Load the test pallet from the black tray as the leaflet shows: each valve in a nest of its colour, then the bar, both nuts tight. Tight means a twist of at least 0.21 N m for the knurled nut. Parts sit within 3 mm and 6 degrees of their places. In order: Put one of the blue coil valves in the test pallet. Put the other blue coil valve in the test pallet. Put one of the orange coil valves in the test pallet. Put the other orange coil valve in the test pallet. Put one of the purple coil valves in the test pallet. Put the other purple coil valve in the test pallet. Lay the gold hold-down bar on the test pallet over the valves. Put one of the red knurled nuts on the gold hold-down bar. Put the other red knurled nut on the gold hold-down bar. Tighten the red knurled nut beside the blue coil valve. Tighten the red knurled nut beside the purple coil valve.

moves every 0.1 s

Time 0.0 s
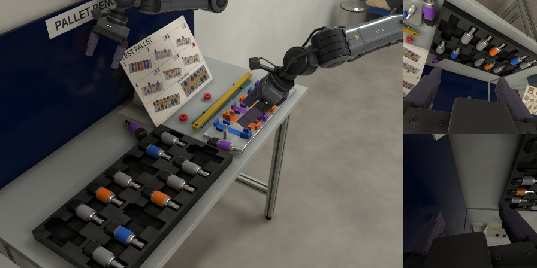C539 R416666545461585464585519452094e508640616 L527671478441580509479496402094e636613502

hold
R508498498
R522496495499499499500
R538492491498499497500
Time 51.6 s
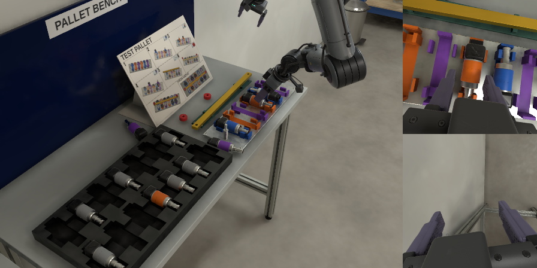C539 R556706720483590539587533463094e629643636 L555723581458587528555500584048e595641490

L480470460497499498500e487485463
L468483452495499497500e479484461
L462491449494499497500e473482460
L461495449494499497500
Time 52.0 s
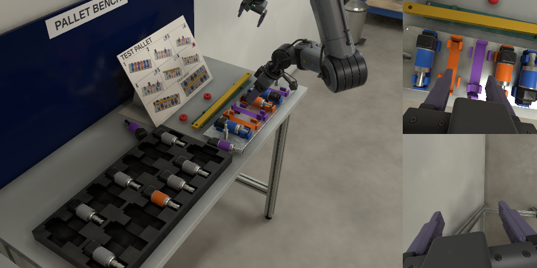C539 R556706720483590539587533463094e629643636 L543714561462590521554503584057e587634473

L462497448493499497500
L461497448493499498500
L461498448493499498500
L462499448493499498500
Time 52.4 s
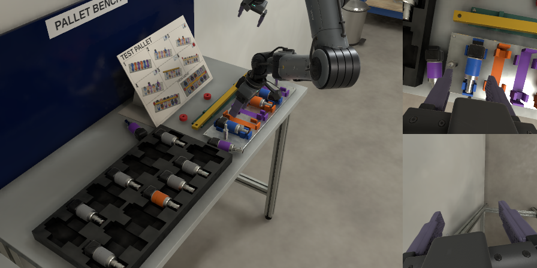C539 R556706720483590539587533463094e629643636 L527713538465593511553510584057e574621457

L462499448492499499500
L462499448492498500500
L462500449492498500500
L462501449491499499500e479483490
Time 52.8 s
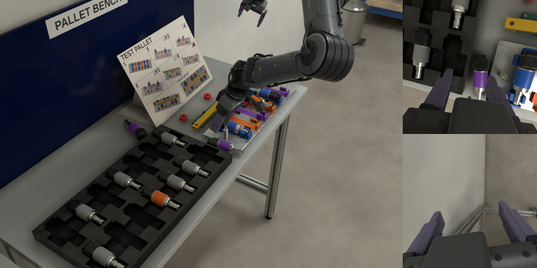C539 R556706720483590539587533463094e629643636 L510712515465594499551520584057e566611449

L462501449492499498500e480486493
L462501449495499497500
L464502449498499494500
L464503450499500492500
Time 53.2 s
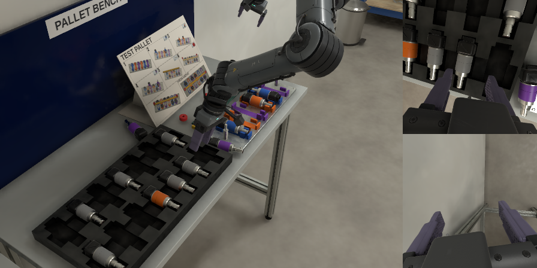C539 R556706720483590539587533463094e629643636 L493713492470595491551524583057e558605447

L465504451501500490500
L466504453503500488500
L466504453505500487500
L467505455505500488500
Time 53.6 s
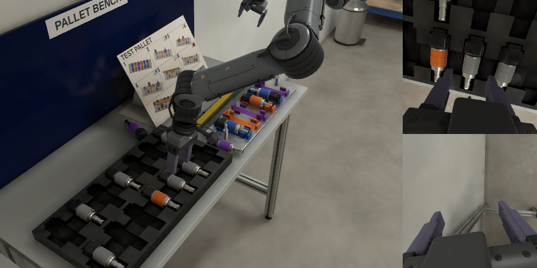C539 R556706720483590539587533463094e629643636 L478715470487599496554511583057e548609450

L473511461504500489500
L478518469502500491500
L486520480501500495500
L493518489
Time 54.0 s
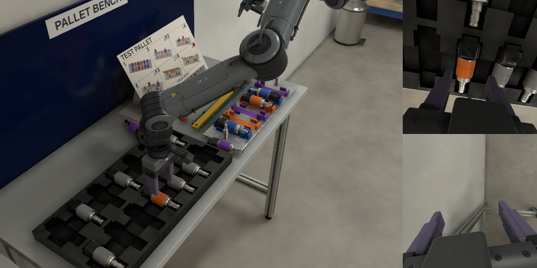C539 R556706720483590540587533463094e629643636 L468721457499600501555499584057e533616460

L498511494499500499500
hold
hold
hold
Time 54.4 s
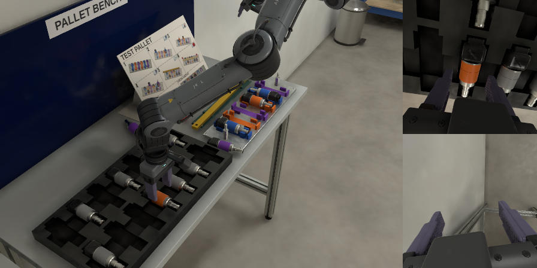C539 R556706720483590539587533463094e629643636 L467724455500600501555499584057e530617462

L501512499
L501523499499500501500
L501525501
L500521500
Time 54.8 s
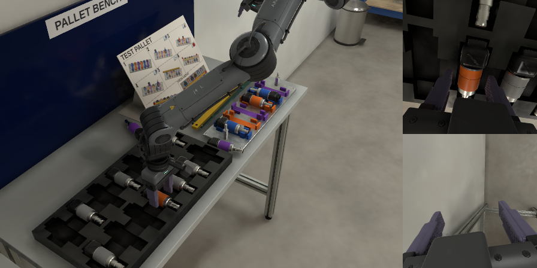C539 R556706720483590540587533463094e629643636 L468732455500600500555500584057e528620467

L499512499
L500504500
hold
hold
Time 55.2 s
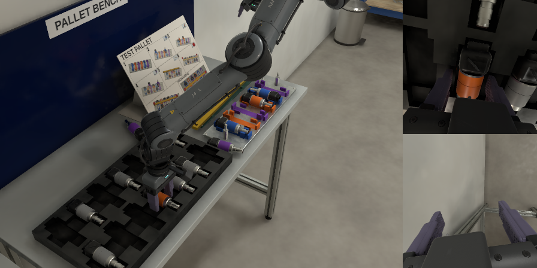C539 R556706720483590539587533463094e629643636 L468735455499600500555500584057e527622469

L500499500500500500460
L500500500500500500460
L500500499500500500460
L500500500
L500500500500500500460
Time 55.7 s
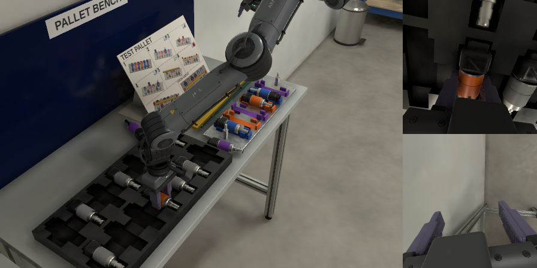C539 R556706720483590539587533463094e629643636 L468735455499600500555500584038e527622469

L500500500500500500490
L500498500500500500490
L500487500500500499490
L501474501
